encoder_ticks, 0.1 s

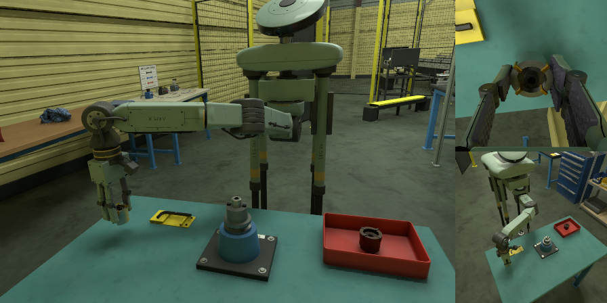R joints 8 109 96 58 71 95 -144, 736 -396 79, 0 0 -100, 98 -21 0, 45. Torso joints 604. Base. Camera 1308 62 451, -91 -25 -32, -24 97 -5
2138,3285,3143,2713,2853,3124,408,45,604,0,0,2048

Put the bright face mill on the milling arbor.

2103,3324,3112,2717,2834,3168,501,35,604,0,0,2048
